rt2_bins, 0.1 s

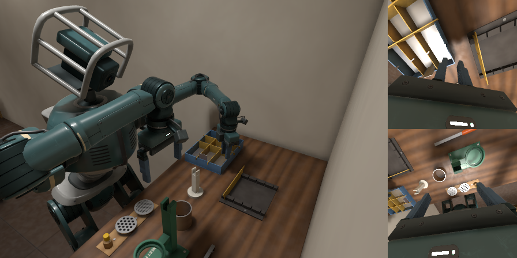R 352 -19 307, 0 0 -100, 0 -100 0, 110. L 322 381 100, -1 1 -100, 85 -53 -1, 25. Base. Camera 739 -400 741, -51 69 -51, 80 60 1

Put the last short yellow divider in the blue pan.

0 128 128 128 128 128 128 0 134 123 128 128 129 143 198 128 128 128
